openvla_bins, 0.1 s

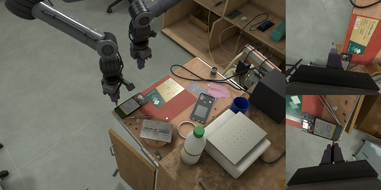R -120 13 1068, 1 60 80, -35 75 -56, 11. L -9 -137 1141, 1 60 80, 62 62 -47, 0. Camera 1696, -1 -60 -80

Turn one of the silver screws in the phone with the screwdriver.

128 128 128 128 105 98 0 128 128 128 128 128 128 7
